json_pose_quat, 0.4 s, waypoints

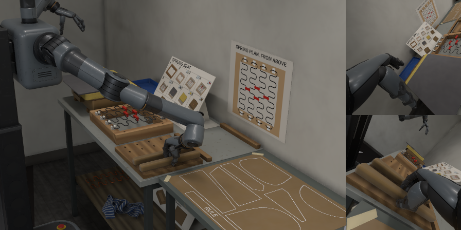R 424 -491 25, 3 26 -97, 8 96 26, 29, tips 17 23 124, 25 68 125, 6 69 124, -13 40 66. L 431 489 373, 16 -7 -98, -86 49 -18, 96, tips 17 13 122, 29 -106 123, 6 -107 125, -18 -107 121. Base. Camera -581 -1996 960, 52 77 -38, 83 -56 1
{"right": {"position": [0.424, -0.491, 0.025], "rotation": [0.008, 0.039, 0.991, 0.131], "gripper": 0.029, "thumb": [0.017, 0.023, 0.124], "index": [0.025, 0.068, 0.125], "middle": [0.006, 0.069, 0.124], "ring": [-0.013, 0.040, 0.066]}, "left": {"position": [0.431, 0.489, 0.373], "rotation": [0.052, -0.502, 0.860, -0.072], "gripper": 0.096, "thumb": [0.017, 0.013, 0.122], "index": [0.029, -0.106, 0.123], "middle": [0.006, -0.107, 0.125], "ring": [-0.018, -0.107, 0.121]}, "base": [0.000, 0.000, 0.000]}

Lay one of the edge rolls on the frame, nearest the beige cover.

{"right": {"gripper": 0.012, "thumb": [0.018, 0.042, 0.119], "index": [0.024, 0.059, 0.122], "middle": [0.006, 0.062, 0.122], "ring": [-0.013, 0.040, 0.063]}}
